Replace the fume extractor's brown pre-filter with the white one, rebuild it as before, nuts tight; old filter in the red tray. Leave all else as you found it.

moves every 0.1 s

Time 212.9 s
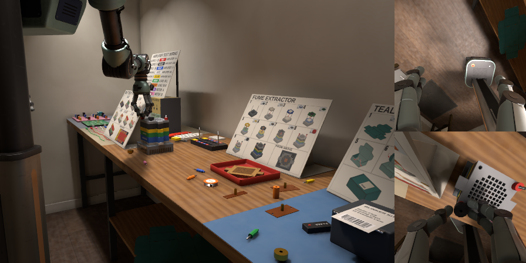C511 R436546605500600500591500460026t500478646i512521646m488521647e431493526 L311535567500600500599500487126t500575645i512426647m488426647e286504496

R500499498501440500500
R500499497500441500500
R500499498500440500500
R501499498500440500500
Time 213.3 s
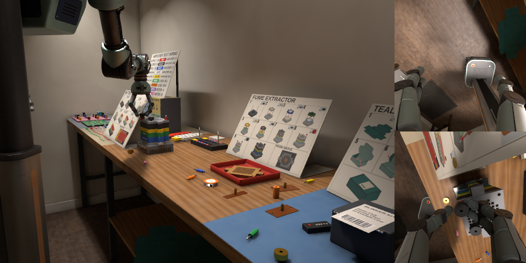C511 R435546605500600500591500542027t500477646i512521646m488521647e431493525 L311535567500600500599500487126t500575645i512426647m488426647e286504496

R501499498500440500500
R502499498500440500500
R502499498500441500500
R502499498500440500500
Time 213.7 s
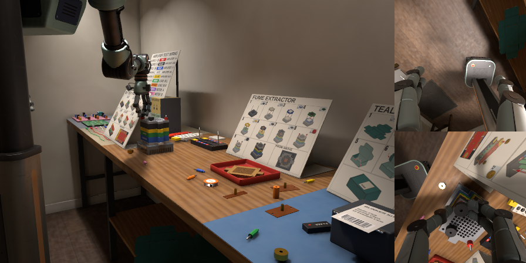C511 R436546605500600500527500596027t500477646i512521646m488521647e431494525 L311535567500600500599500487126t500575645i512426647m488426647e286504496

R501499499500440500500
R501499499500440500500
R502499500500441500500
R502499499500441500500
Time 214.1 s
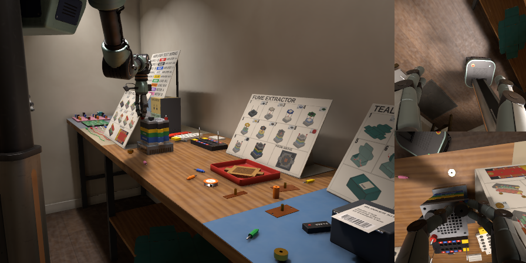C511 R436546605500600500445500583027t500477646i512521646m488521647e431493525 L311535567500600500599500487126t500575645i512426647m488426647e286504496

R501499500500441500500
R501499499500441500500
R501499500500440500500
R501499500500440500500
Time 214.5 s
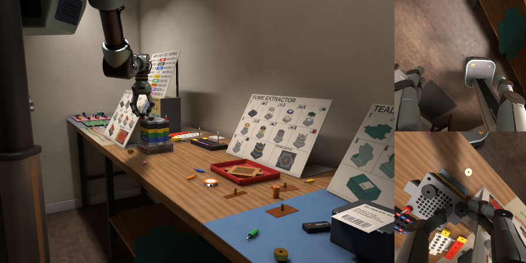C511 R437546605500600500401500514027t500477646i512521646m488521647e432493526 L311535567500600500599500487126t500575645i512426647m488426647e286504496

R500499500500439500500
R500499500501439500500
R500499500501440500500
R500499499500441500500t500506499i500495500m500494499
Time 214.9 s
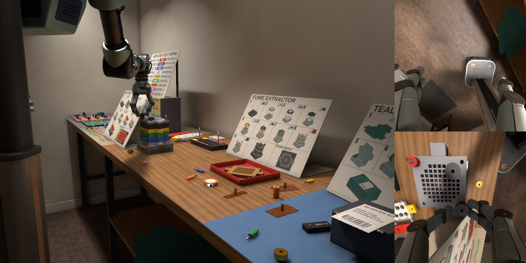C511 R436546606500600500425500434027t500478646i512521646m488521647e432493526 L311535567500600500599500487126t500575645i512426647m488426647e286504496

R499499499500440500500
R499499499500461500500t500506500m500495500
R501499499500506500500t500502500i500498500m500501500
R502499498500543500500t500504498i500497499m500498499
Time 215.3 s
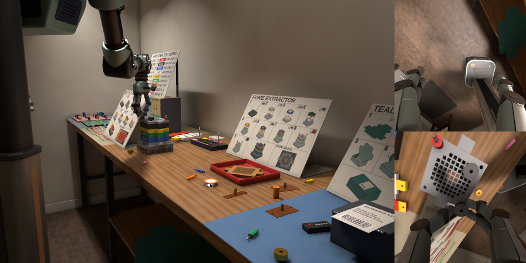C511 R436546606500600500444500417019t500482646i512518647m488518647e431493526 L311535567500600500599500487126t500575645i512426647m488426647e286504496

R502500498500558500500t500509496i500493497m500493497
R501500498500560500500
R501499498500559500500i500494498
R500499498500560500500
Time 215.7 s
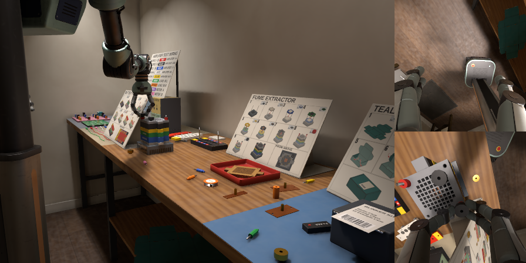C511 R437546605500600500401500488017t500483645i512517646m488517646e432493526 L311535567500600500599500487126t500575645i512426647m488426647e286504496

R500499498500561500500
R500499498500560500500
R500499498500560500500
R500499498500560500500
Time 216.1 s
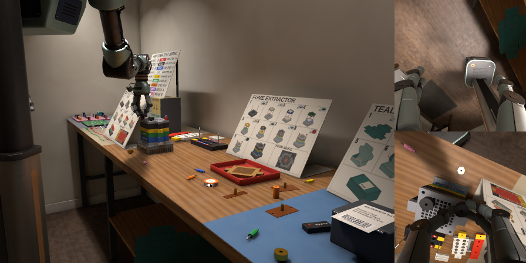C511 R436546605500600500426500567017t500483645i512517646m488517646e432493525 L311535567500600500599500487126t500575645i512426647m488426647e286504496

R500499499500560500500
R500499499500559500500
R500499499500560500500
R500499499500560500500
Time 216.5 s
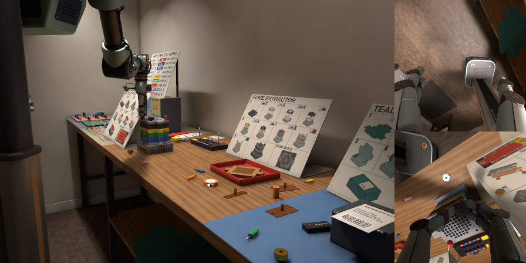C511 R436546605500600500501500600017t500483645i512517646m488517646e431493525 L311535567500600500599500487126t500575645i512426647m488426647e286504496

R500499499500560500500
R500499499500560500500
R500499499500559500500
R500499500500560500500
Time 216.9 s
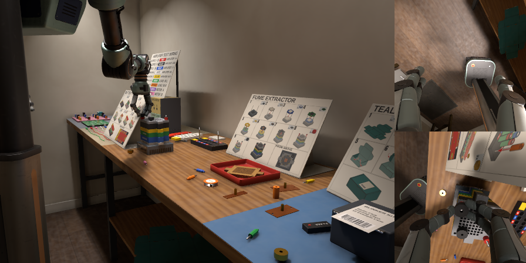C511 R436546605500600500569500572017t500483645i512517646m488517646e431493525 L311535567500600500599500487126t500575645i512426647m488426647e286504496

R501499500500560500500
R501499499500560500500
R501499499500560500500
R501499500500559500500t500509496i500494498m500493498
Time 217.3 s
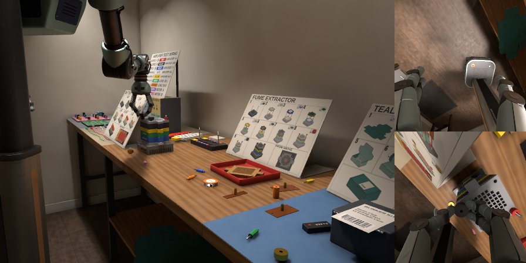C511 R435546605500600500599500485017t500483645i512517646m488517646e431493526 L311535567500600500599500487126t500575645i512426647m488426647e286504496

R501499500500560500500
R501499499500560500500t500508497i500495498m500494498
R501499499500561500500t500505498i500497499m500496499
R501499499500559500500t500501500i500499500m500499500
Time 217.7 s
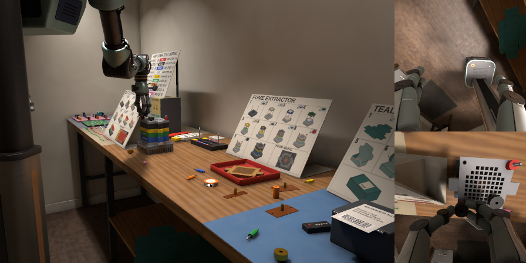C511 R436546606500600500562500422017t500483645i512517646m488517646e431493526 L311535567500600500599500487126t500575645i512426647m488426647e286504496

R501499499500555500500t500499500i500501500m500501500
R501499499500534500500t500498500i500502500m500503500
Rt500498500i500503500
R500499499500502500500
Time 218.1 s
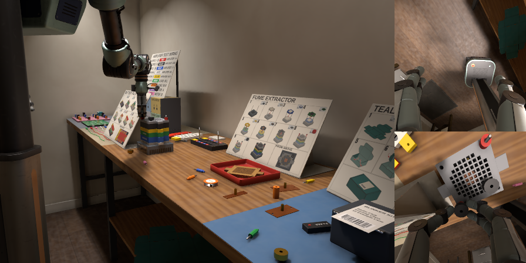C511 R436546606500600500515500401022t500480645i512520646m488520646e431493526 L311535567500600500599500487126t500575645i512426647m488426647e286504496

hold
R500499499500495500500t500499500
R500499498500474500500t500498500
R500499498500453500500i500501500m500501500
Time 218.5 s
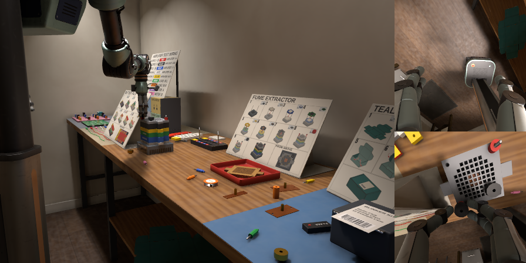C511 R436546606500600500539500408024t500479645i512520646m488520646e431493526 L311535567500600500599500487126t500575645i512426647m488426647e286504496

R500499498500442500500
R500499498501441500500t500499500
R500499498501440500500
R500499498500440500500
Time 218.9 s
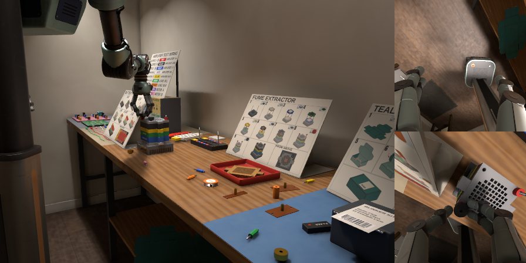C511 R436546605500600500595500467026t500478645i512521646m488521646e431493525 L311535567500600500599500487126t500575645i512426647m488426647e286504496

R500499498500442500500
R500499498500440500500
R501499497500441500500
R501499498500441500500
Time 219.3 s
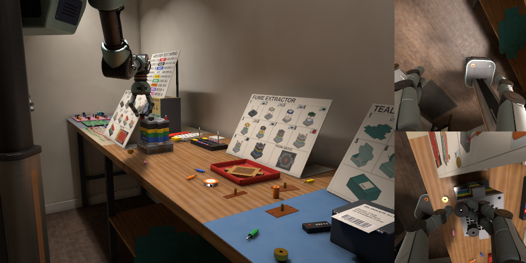C511 R436546605500600500586500550026t500478645i512521646m488521646e431493525 L311535567500600500599500487126t500575645i512426647m488426647e286504496

R501499498500440500500
R501499498500441500500
R502499498500440500500
R502499498500439500500
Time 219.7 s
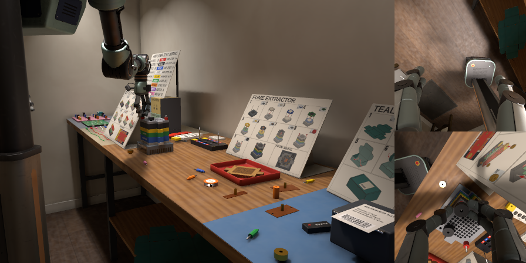C511 R436546605500600500519500598026t500478645i512521646m488521646e431494525 L311535567500600500599500487126t500575645i512426647m488426647e286504496

R502499499500441500500
R502499499500441500500
R502499500500441500500
R501499500500441500500
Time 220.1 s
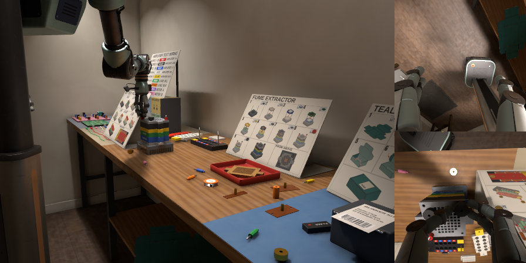C511 R436546605500600500438500579026t500478645i512521646m488521646e431493525 L311535567500600500599500487126t500575645i512426647m488426647e286504496

R501499500500441500500
R501499499500440500500
R501499499500441500500
R500499500500441500500
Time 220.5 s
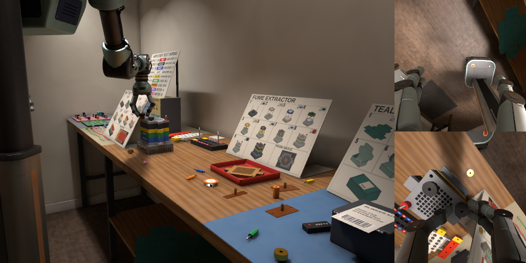C511 R437546605500600500400500505026t500478645i512521646m488521646e432493525 L311535567500600500599500487126t500575645i512426647m488426647e286504496

R500499500500440500500
R500499500500440500500
R500499500500440500500t500503500i500497500m500498500
R499499500501440500500t500504500i500496500m500496500
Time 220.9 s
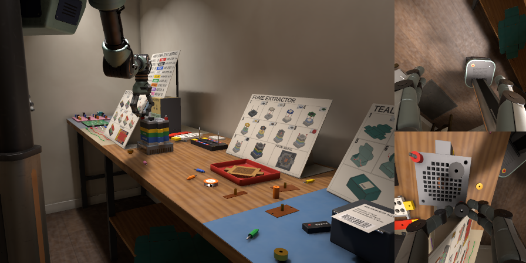C511 R436546606500600500431500427024t500479645i512520646m488520646e432493526 L311535567500600500599500487126t500575645i512426647m488426647e286504496

R499499499501443500500t500504500
R500499498500479500500t500504500i500501500m500496500
R501499499500525500500t500504500m500501500
R502499498500552500500t500503499i500498500m500499500
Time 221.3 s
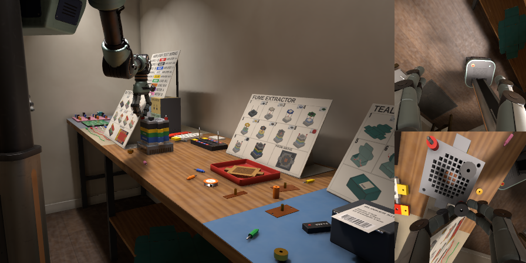C511 R436546606500600500437500422020t500482646i512520647m488518646e431493526 L311535567500600500599500487126t500575645i512426647m488426647e286504496

R502499498500560500500t500507497i500492498m500495498
R501499497500560501500t500511495i500488497m500490497
R501499497500560501500t500510496i500490497m500492497
R501499497500560500500t500507497i500493498m500495499
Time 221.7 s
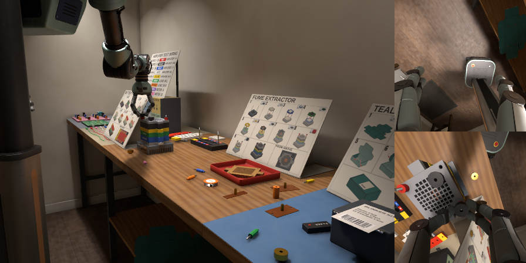C511 R436546605500600500400500496017t500483645i512518646m488516646e432493526 L311535567500600500599500487126t500575645i512426647m488426647e286504496

R501499497500560500500m500496499
R500499497500560500500t500508497
R500499497500559500500t500510496i500492497m500494498
R500499498500558500500
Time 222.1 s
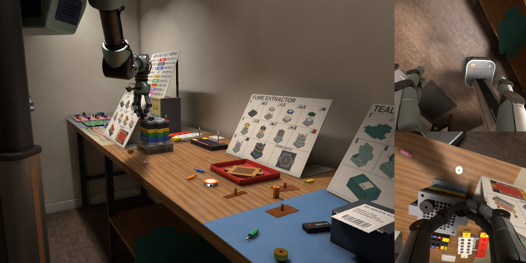C511 R437546605500600500432500574017t500483645i512518646m488517646e431494525 L311535567500600500599500487126t500575645i512426647m488426647e286504496

R499499498500559500500i500491497
R499499498500559500500t500507498i500493498m500496499
R499499498500560500500t500508497m500495498
R499499499500560501500t500507497
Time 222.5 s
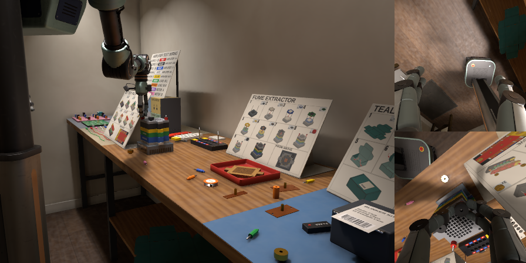C511 R436546605500600500510500599018t500483645i512518646m488516646e431494525 L311535567500600500599500487126t500575645i512426647m488426647e286504496

R499499499500559501500t500508497
R499499499500560500500m500496499
R499499500500560500500
R499499500500560500500
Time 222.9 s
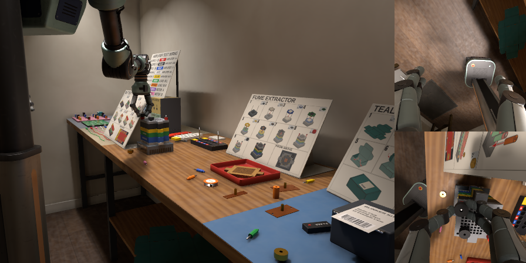C511 R436546605500600500575500566018t500483645i512518646m488517646e431493525 L311535567500600500599500487126t500575645i512426647m488426647e286504496

R500499500500559500500
R500499500500560500500
R501499501500560500500
R501499501500559500500
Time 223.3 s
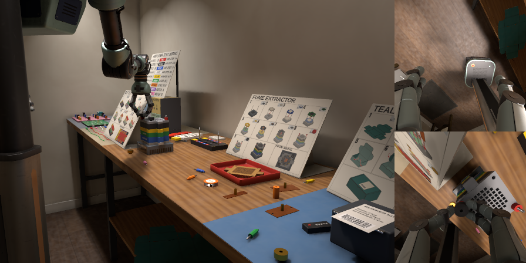C511 R435546605500600500597500476018t500483645i512518646m488517646e431493526 L311535567500600500599500487126t500575645i512426647m488426647e286504496

R501499500500560500500
R502499500500560500500m500495499
R502499500500559500500t500504499i500496499m500498499
R502499500500559499500t500499500i500501500m500501500
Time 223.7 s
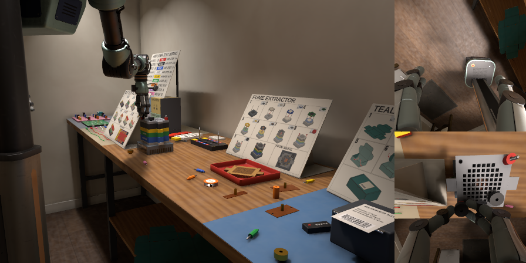C511 R436546605500600500545500411018t500482645i512519646m488517646e431493526 L311535567500600500599500487126t500575645i512426647m488426647e286504496

R502499499500535499500t500498500i500502500m500502500
R501499499501488500500t500497500i500503500m500503500
R500499498500454500500
R500499498500442500500i500501500
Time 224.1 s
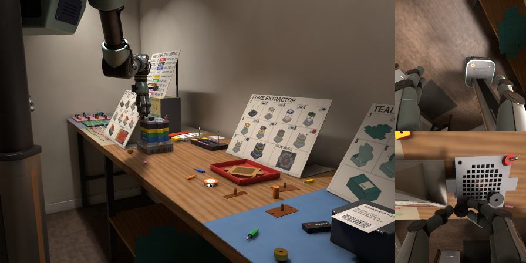C511 R436546605500600500564500423024t500479645i512521647m488520646e431493526 L311535567500600500599500487126t500575645i512426647m488426647e286504496

R500499498500440500500
R500499498500442500500
R500499497500441500500t500499500m500501500
R500499497500439500500
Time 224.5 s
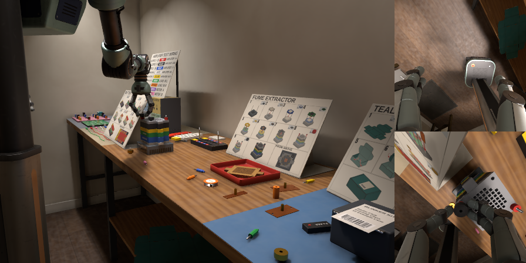C511 R436546605500600500600500498025t500479645i512521647m488520646e431493526 L311535567500600500599500487126t500575645i512426647m488426647e286504496

R500500497500441500500
R501499498500441500500t500499500
R501499498500441500500
R501499498500440500500
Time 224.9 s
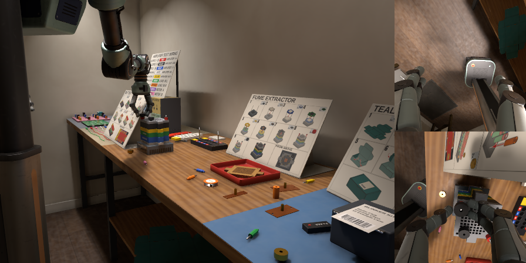C511 R436546605500600500567500574026t500478645i512521647m488521646e431494525 L311535567500600500599500487126t500575645i512426647m488426647e286504496

R501499498500441500500
R502499499500441500500
R502499499500441500500
R502499499500441500500
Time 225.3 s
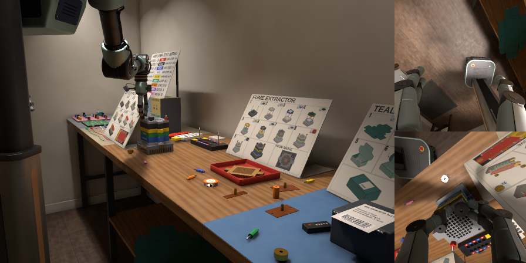C511 R436546605500600500489500599026t500477645i512521647m488521646e431494525 L311535567500600500599500487126t500575645i512426647m488426647e286504496

R502499499500441500500
R501499500500441500500
R501499500500440500500
R501499500500440500500
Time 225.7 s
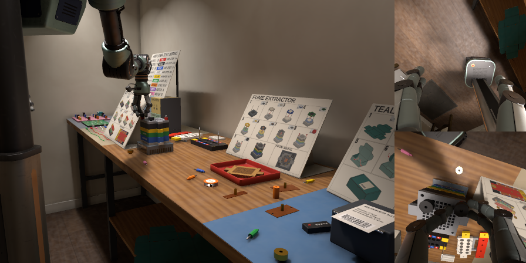C511 R436546605500600500418500557026t500477645i512521647m488521646e432493525 L311535567500600500599500487126t500575645i512426647m488426647e286504496

R501499499500441500500
R501499500500440500500
R500499500500440500500
R500499500500440500500
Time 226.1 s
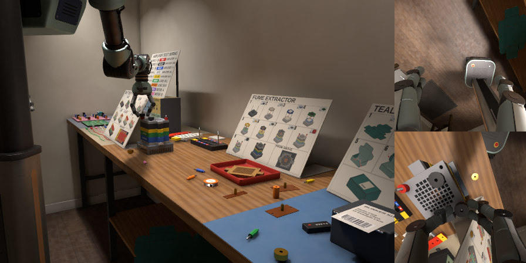C511 R436546605500600500403500475026t500477645i512521647m488521646e432493526 L311535567500600500599500487126t500575645i512426647m488426647e286504496

R500499499500441500500
R500499499501441500500
R499499499501440500500
R499499499500447500500
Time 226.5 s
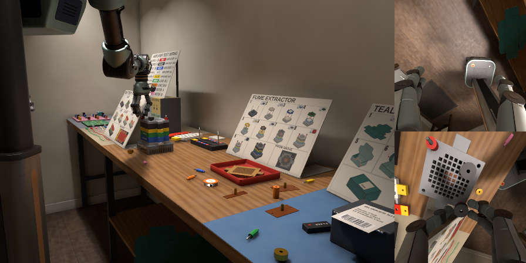C511 R436546605500600500454500411026t500477645i512521647m488521646e432493526 L311535567500600500599500487126t500575645i512426647m488426647e286504496

R500499499500469500500
R501499499500489500500
hold
hold
R500499499t500504500i500495500m500496500
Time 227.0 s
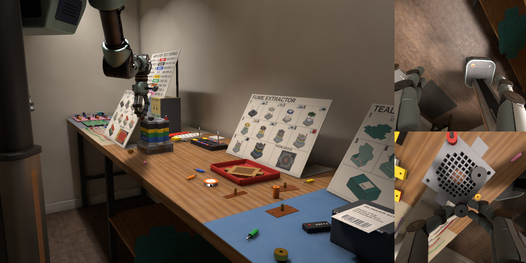C511 R436546606500600500471500404026t500478645i512521647m488521646e432493526 L311535567500600500599500487126t500575645i512426647m488426647e286504496

R500499499500505500500
R500499499500525500500t500504500i500495500m500496500
R501499499500546500500t500504500i500499500m500496500
R501499499500557500500t500501500i500499500m500499500
